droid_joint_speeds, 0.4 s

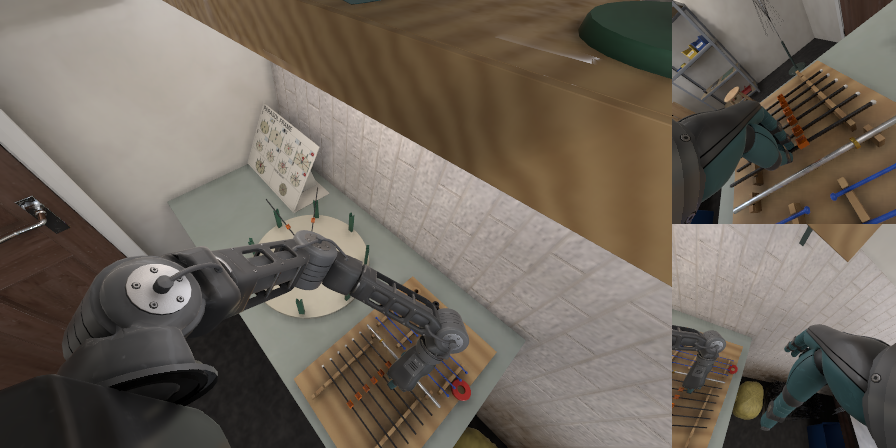R joints 111 36 -80 135 -99 99 -83, 361 -49 1301, 0 0 -100, 100 0 0, 96, tips 15 -12 123, 21 106 124, 4 106 125, -13 107 122. L joints 44 28 -75 74 -95 91 58, 397 135 823, 1 0 -100, 96 28 1, 0, tips 15 -39 124, 24 -54 126, 7 -54 125, -10 -40 59. Torso joints 482. Base. Camera 190 70 1640, 25 58 -78, 92 -40 0

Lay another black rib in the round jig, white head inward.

[0.00, 0.00, 0.00, 0.00, 0.00, 0.00, 0.00, 0.00, 0.000, 0.000, 0.000, 0.000, 0.000, 0.000, 0.000, 0.000, 0.000, 0.000, 0.000, 0.000, -0.13, 0.51, 0.24, 0.61, 0.19, -0.17, 0.54, 1.00, 0.000, 0.000, 0.000, 0.000, 0.000, 0.000, 0.000, 0.000, 0.000, 0.000, -0.005, -0.008, 0.000, 0.000, 0.000, 0.000]
